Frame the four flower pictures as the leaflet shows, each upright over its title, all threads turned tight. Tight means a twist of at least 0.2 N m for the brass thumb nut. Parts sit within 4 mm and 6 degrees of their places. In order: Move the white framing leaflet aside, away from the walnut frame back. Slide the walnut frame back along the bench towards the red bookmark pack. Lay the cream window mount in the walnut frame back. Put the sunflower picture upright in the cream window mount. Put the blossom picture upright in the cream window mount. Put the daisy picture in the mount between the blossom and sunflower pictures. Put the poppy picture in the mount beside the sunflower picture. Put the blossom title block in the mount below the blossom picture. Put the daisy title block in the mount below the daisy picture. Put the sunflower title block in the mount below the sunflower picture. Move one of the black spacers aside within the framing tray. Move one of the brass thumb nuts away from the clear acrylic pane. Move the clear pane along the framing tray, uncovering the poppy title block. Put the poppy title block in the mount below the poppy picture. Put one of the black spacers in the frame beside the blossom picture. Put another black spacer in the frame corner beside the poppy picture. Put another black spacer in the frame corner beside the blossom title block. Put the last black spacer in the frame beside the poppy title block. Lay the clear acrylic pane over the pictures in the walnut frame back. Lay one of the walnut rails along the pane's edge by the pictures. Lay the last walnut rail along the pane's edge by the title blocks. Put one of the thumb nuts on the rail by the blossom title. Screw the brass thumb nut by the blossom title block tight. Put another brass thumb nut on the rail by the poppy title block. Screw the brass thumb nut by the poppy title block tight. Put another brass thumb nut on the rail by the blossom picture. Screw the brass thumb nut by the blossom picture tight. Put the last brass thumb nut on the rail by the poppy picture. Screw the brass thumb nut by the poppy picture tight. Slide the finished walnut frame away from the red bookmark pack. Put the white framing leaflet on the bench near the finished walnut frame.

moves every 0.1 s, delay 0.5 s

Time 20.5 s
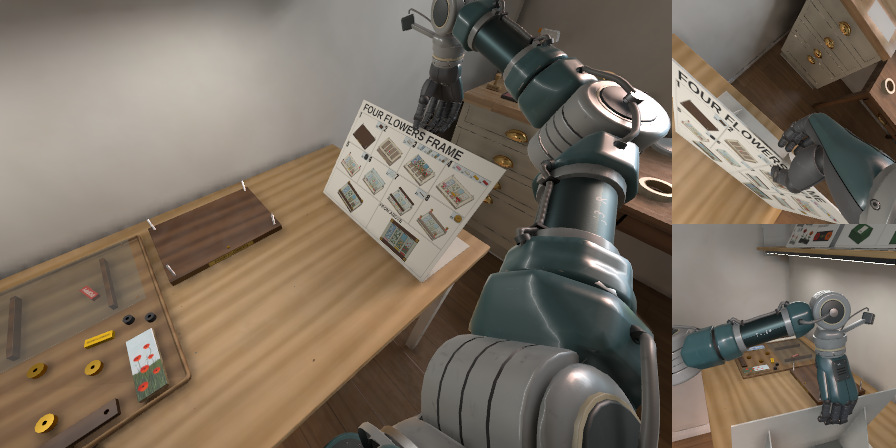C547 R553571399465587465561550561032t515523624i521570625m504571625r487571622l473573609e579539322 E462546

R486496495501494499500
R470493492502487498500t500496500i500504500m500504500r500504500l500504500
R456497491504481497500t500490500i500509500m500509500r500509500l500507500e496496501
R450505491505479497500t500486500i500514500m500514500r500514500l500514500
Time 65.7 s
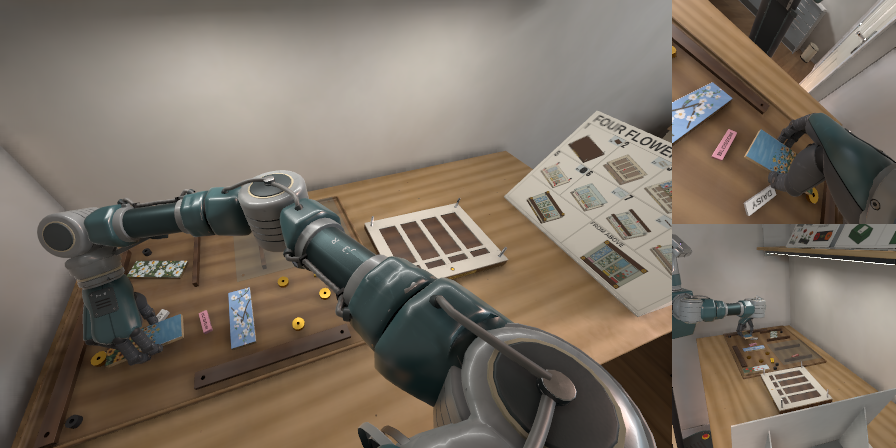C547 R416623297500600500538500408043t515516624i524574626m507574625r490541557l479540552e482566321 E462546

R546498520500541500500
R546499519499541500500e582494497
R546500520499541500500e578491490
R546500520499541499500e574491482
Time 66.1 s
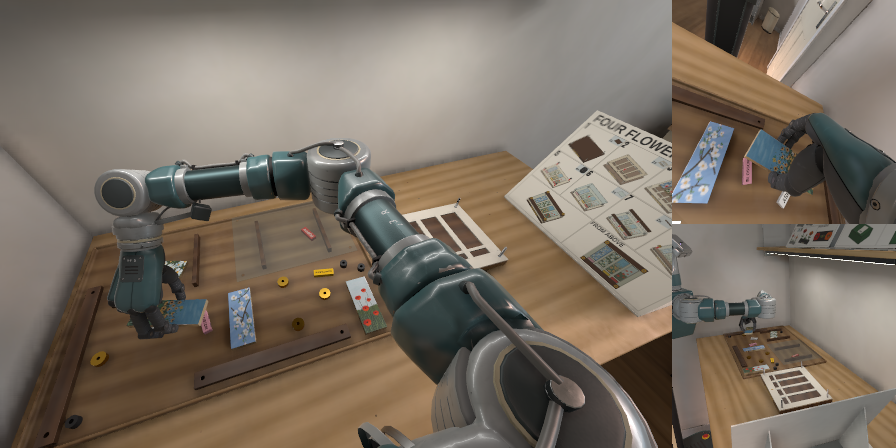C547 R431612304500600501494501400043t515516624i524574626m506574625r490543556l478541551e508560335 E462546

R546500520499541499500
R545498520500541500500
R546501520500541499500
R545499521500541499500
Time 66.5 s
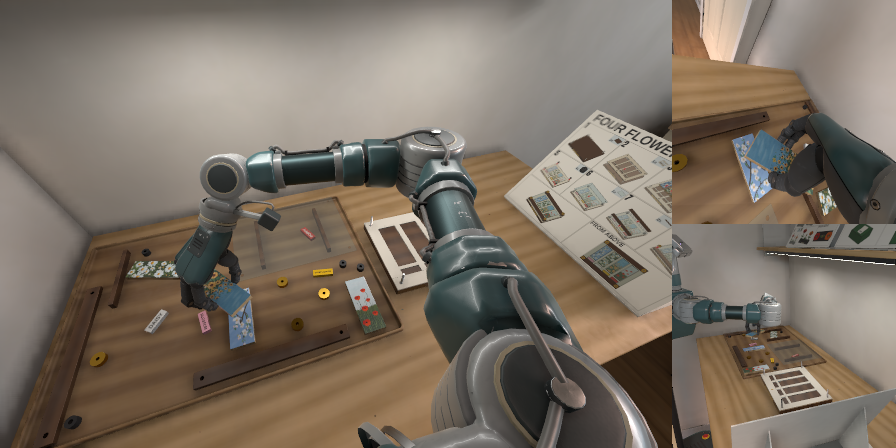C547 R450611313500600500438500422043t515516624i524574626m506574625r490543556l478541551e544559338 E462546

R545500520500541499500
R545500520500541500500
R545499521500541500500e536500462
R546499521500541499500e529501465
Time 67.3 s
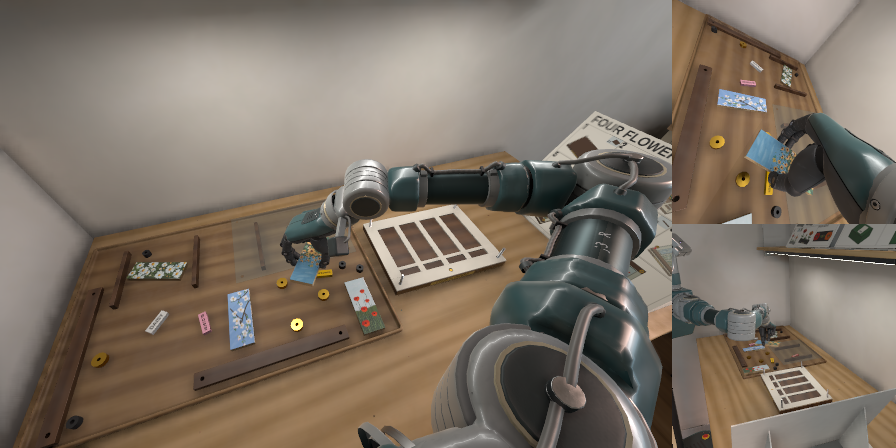C547 R487612331500600499403500525043t515516624i524574626m506574625r490543556l478541551e594555312 E462546

R546500521500541499500
R546500521500542499500
R546500522500542499500
R546500522499541499500
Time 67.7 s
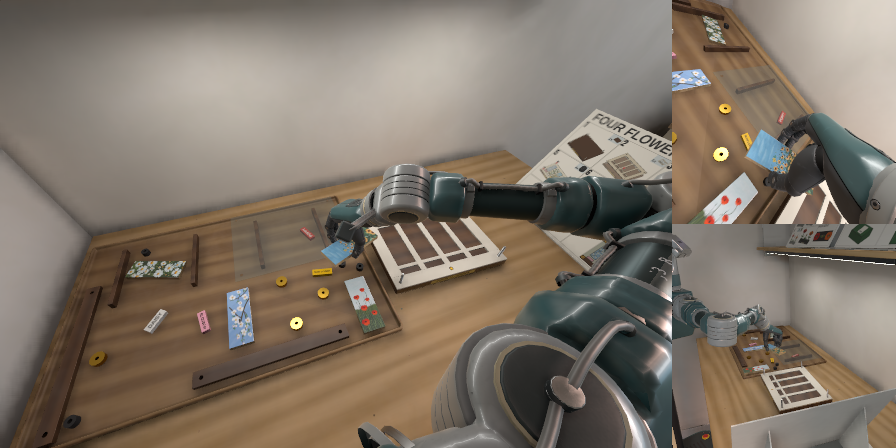C547 R510610341499600499441500581043t515516624i524574626m506574625r490543556l478541551e604554299 E462546

R546501522499541499500
R545501522499542498500
R545503522499542498500
R545506521500541499500
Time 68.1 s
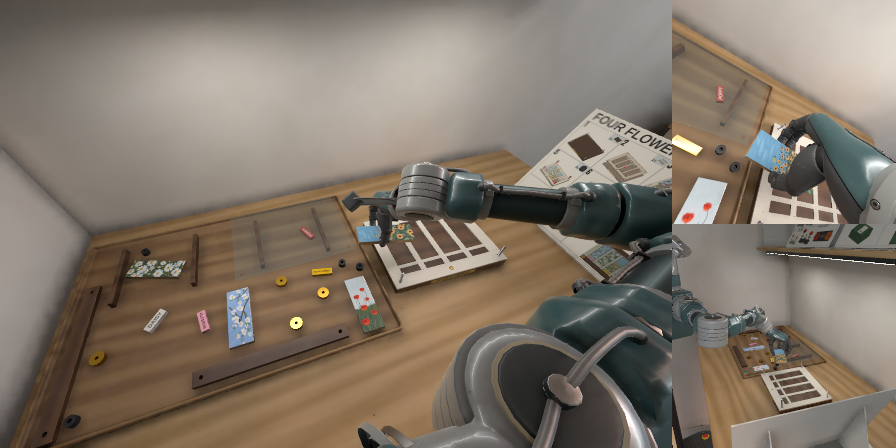C547 R530610351498600500499500600043t515516624i524574626m506574625r490543556l478541551e607553294 E462546

R545511521500541499500
R541516519499538499500
R527523512499524499500
R511527504500510499500
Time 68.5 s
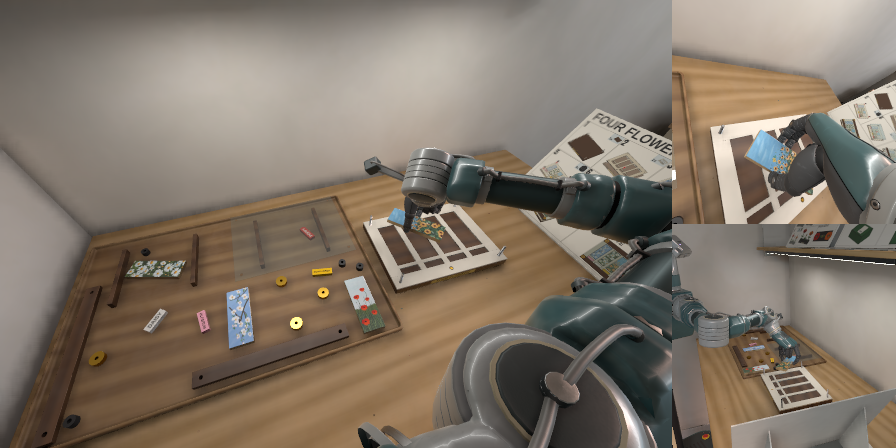C547 R550610360499600501556500583043t515516624i524574626m506574625r490543556l478541551e606552295 E462546

R502525499
R499519498
R499511498500500500500
hold
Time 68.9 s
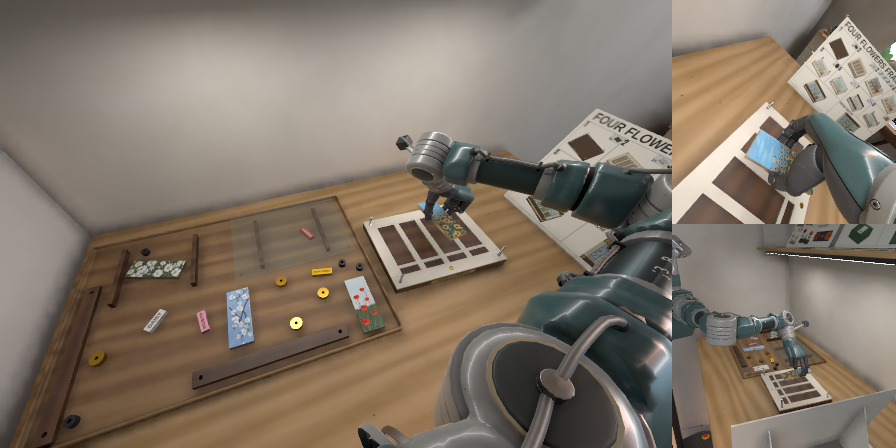C547 R569615369499600501593501537043t515516624i524574626m506574625r490543556l478541551e603553301 E462546

hold
hold
hold
hold
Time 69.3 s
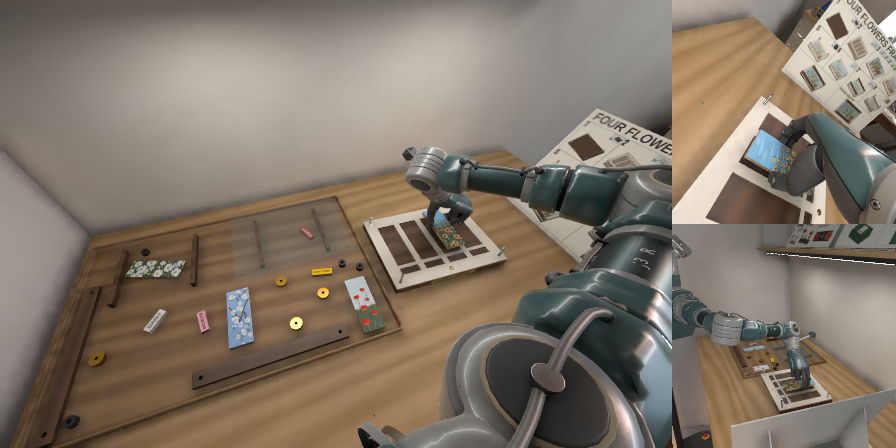C547 R572624371500600501596500528043t515516624i524574626m506574625r490543556l478541551e601554303 E462546

R499498499
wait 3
R499502498499500500500
R499504498
R499505498499501499500
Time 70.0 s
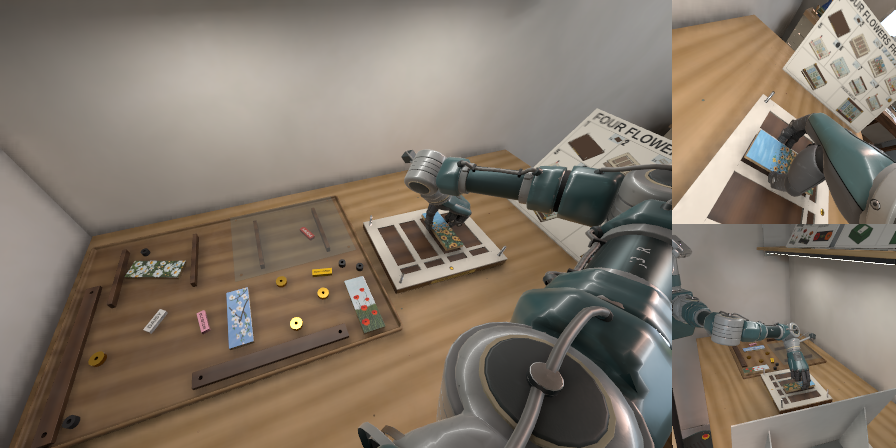C547 R572626371500600501596500528043t515516624i524574626m506574625r490543556l478541551e601554304 E462546

R500504498
hold
hold
hold
R499500499500499500500
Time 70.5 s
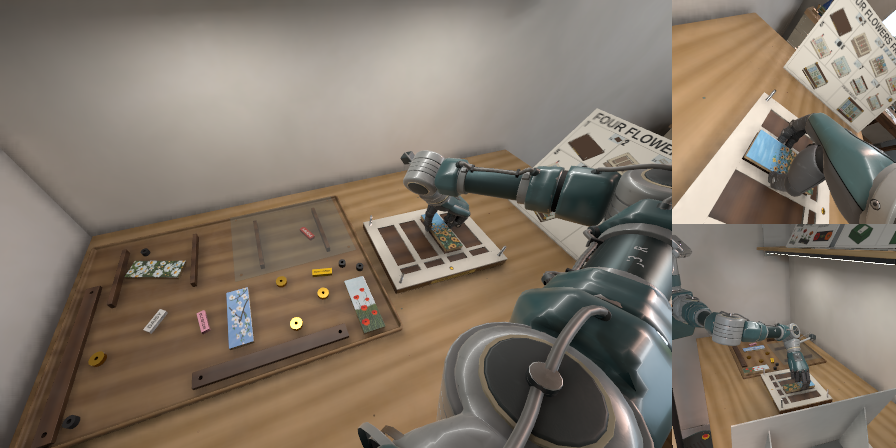C547 R571627370500600500596500528043t515516624i524574626m506574625r490543556l478541551e600554304 E462546

Rt501510499i499495499m500495499
Rt500503500i500498500m500498500
Rt500499500i500501500m500501500
Rt500499500m500501500
R500500499t500499500i500502500m500502500
Rt500498500i500503500m500503500
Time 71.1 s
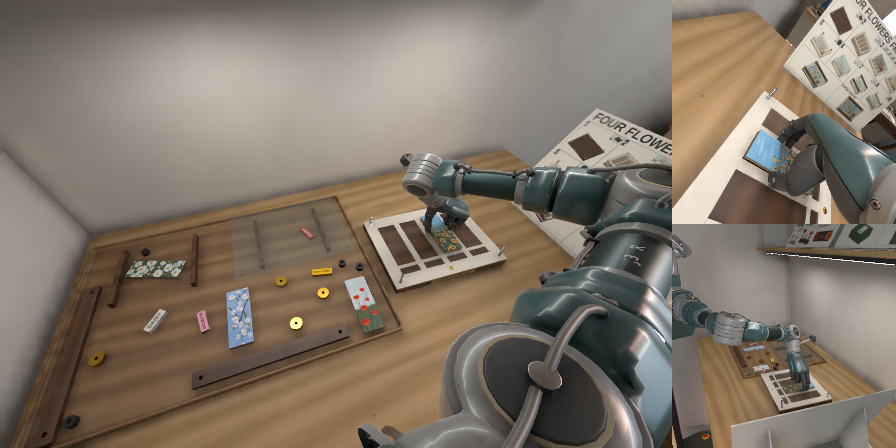C547 R572628370501600499596500528043t515516624i524574626m506574625r490543556l478541551e600554305 E462546

Ri500504500
hold
Ri500503500
hold
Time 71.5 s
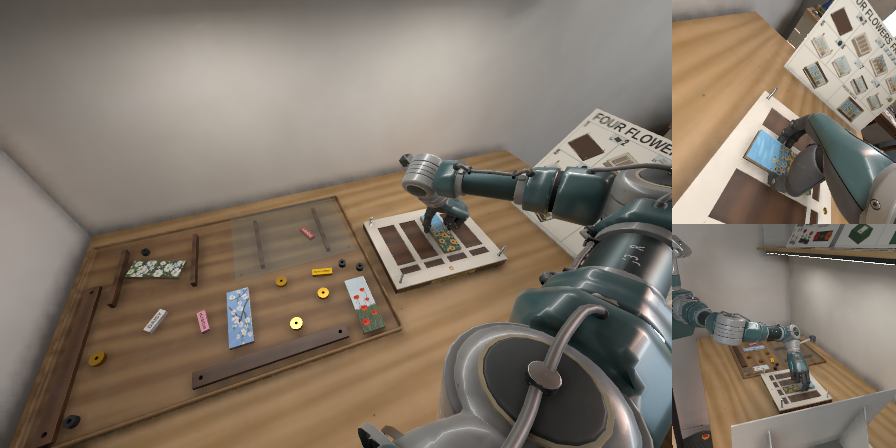C547 R571628370501600499596499528046t515514624i524575626m506575626r490543556l478541551e600554305 E462546

Ri501502500m500501500
R497500498
R495499497
R497499498
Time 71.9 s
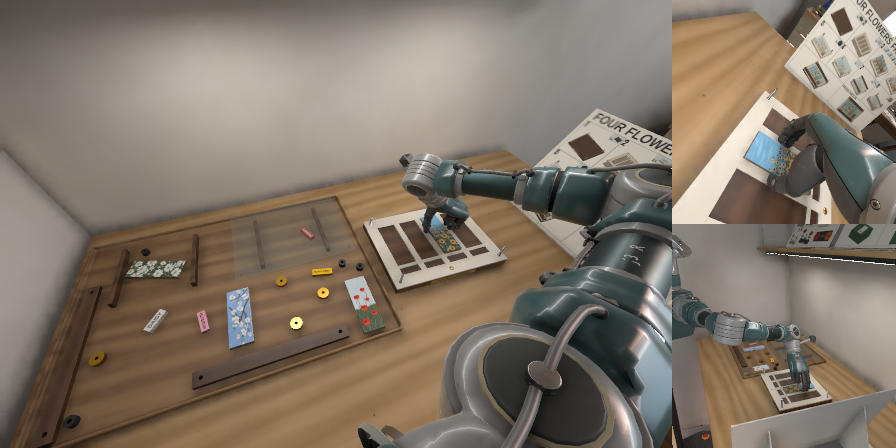C547 R571628370501600499596499528051t515512624i524578625m506578625r490543556l478541551e600554305 E462546

R501499499i500499500
Rt500501500
Ri499498500
Ri499500500r500500501l500500501
Rt500501500
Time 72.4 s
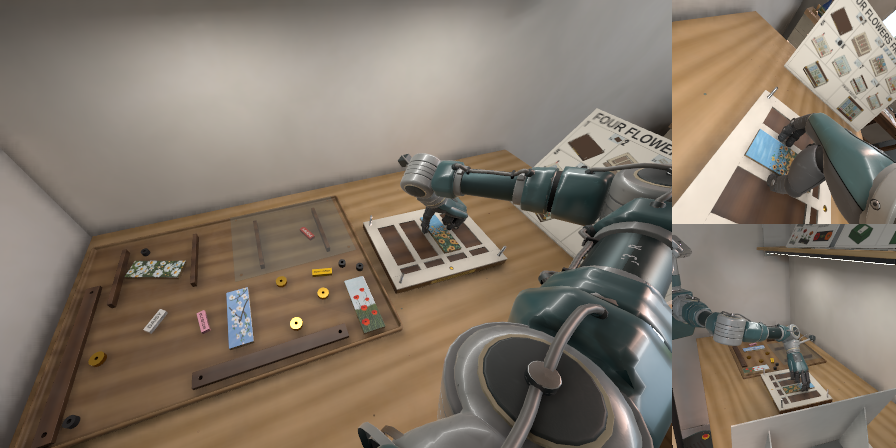C547 R570628370501600499596500528052t515512624i525580625m506579625r490543556l478541551e600554305 E462546

R500498499
R500490499t500501500i500501500r500498504l501498503
R499480499t500498500i500504500m500504500r500499504l501499503
R497472498500498500500t500494500i500507500m500507500r500500504l501498503
R492469498500495500500t500495500r500500504l501498503
R473473496500483500500i500503500r500500503l501498503
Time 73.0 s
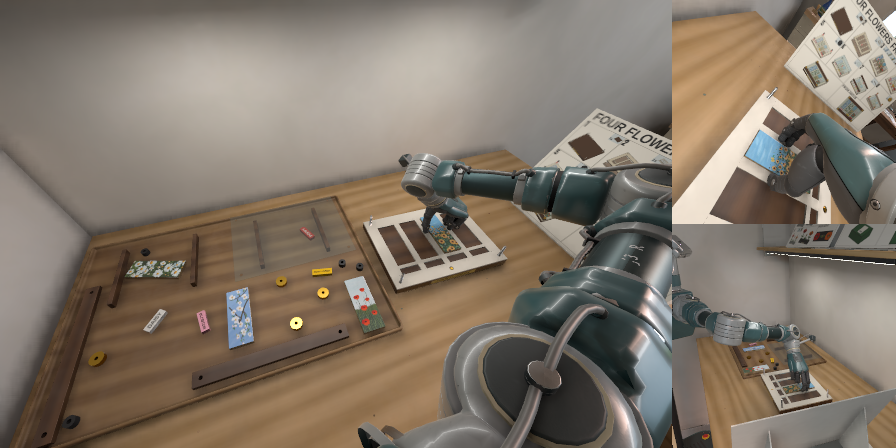C547 R571628370501600499596500528051t515513624i524579625m506579625r490543557l478542552e600554305 E462546

R453480493500470500500l500500502
R442486489500463500500r500500502l500500501
R439491487500460501500l500501501
R440495485500459501500
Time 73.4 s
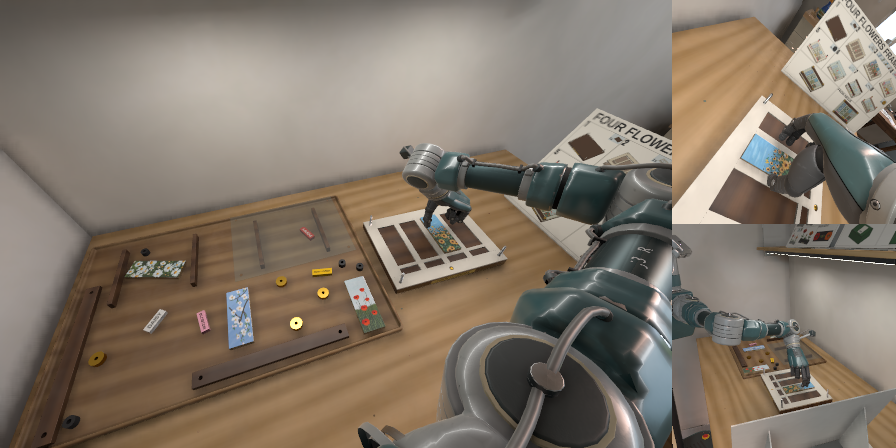C547 R570621370501600499596500529057t515511624i524583625m506583625r490542561l478540555e601553304 E462546

R441498482500460501500r500499501l500501501
R441499480500460501500
R442500479500459501500r500499501
R444500477500459501500
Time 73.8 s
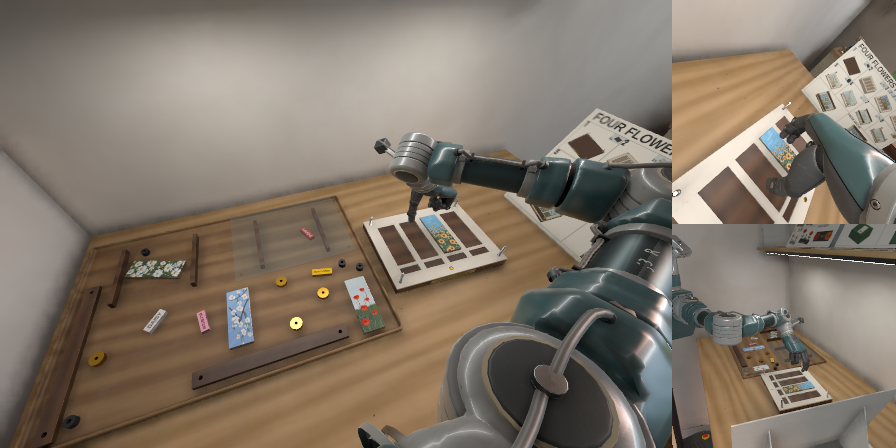C547 R554612368501600499578500562063t515508624i524586625m506586625r490541564l479538558e600553304 E462546

R445500475500459501500
R445499473500460501500
R446499472499460501500
R447500470499459501500e485502516
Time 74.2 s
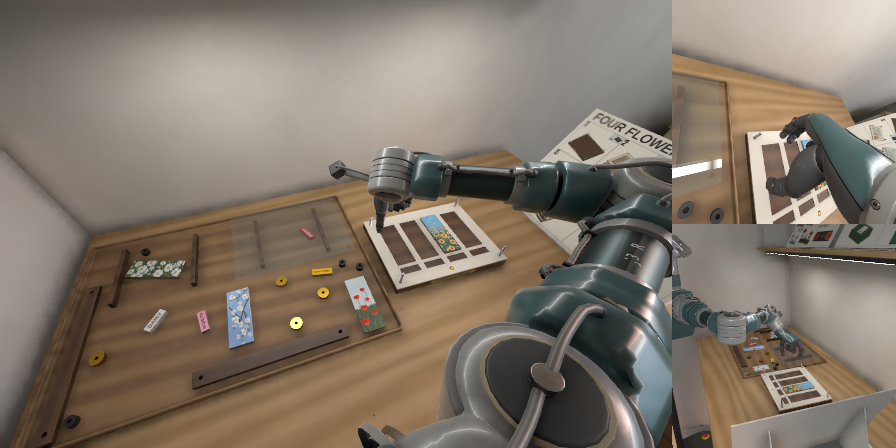C547 R528611361501600500529500596063t515508624i524586625m506586625r490541566l478539559e598554308 E462546

R448500468499459502500e481502517
R449500466500460502500e477502519
R450500465500460501500
R451502463499459501500
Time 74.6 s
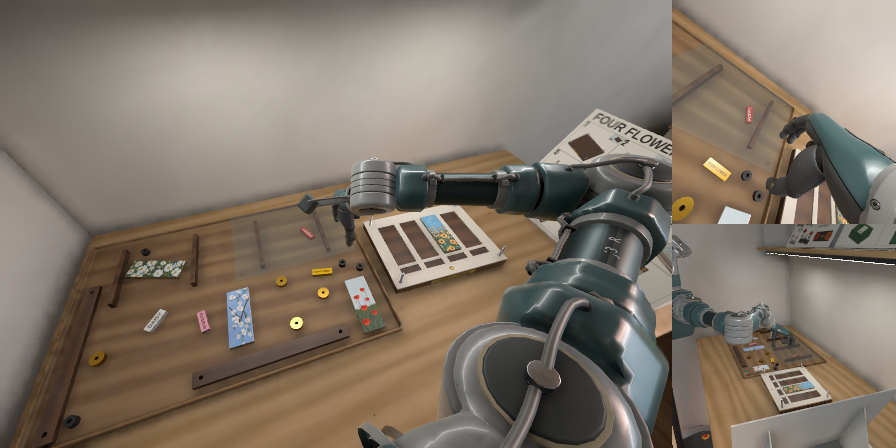C547 R504611351502600501469500595063t515508624i524586625m506586625r490540566l478539559e593556313 E462546

R452506461499460501500
R455512460499462501500
R459517462499464500500
R467521468499470500500e460510514
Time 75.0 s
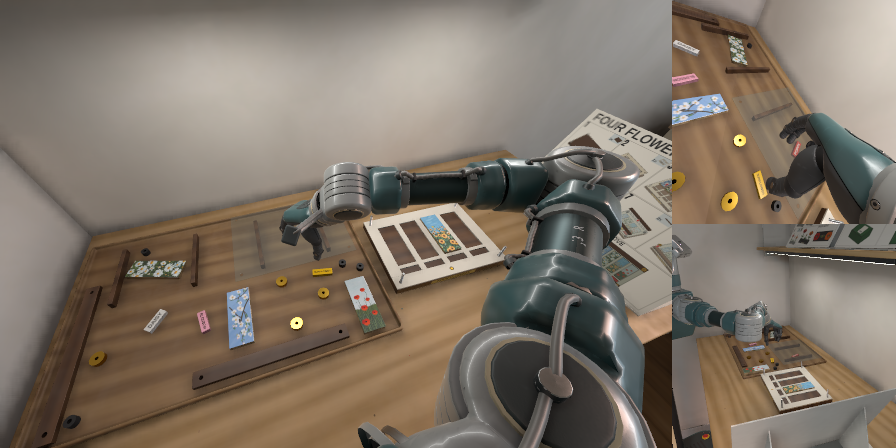C547 R482611338501600501421500561063t515508624i524586625m506586625r490540566l478539559e584557321 E462546

R475523475500478501500
R485521484500487501500
R493518490499493500500
R498510496
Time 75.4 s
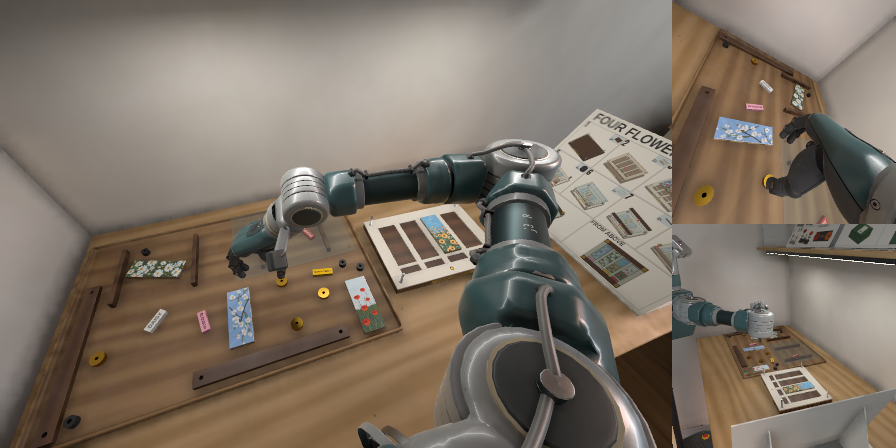C547 R462613322500600501400500506063t515508624i524586625m506586625r490540566l478539559e567561331 E462546

hold
R500500499
hold
R500501499
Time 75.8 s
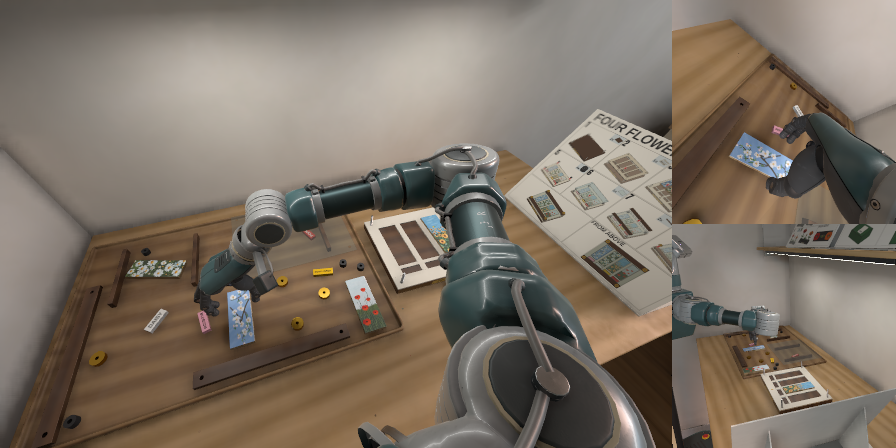C547 R451623312500600500404500472063t515508624i524586625m506586625r490540566l478539559e553565336 E462546

R500507500
R501514501
R501517500
R500515499t500503500i500498500m500497500
R500510498501500501500t500505500i500495500m500495500
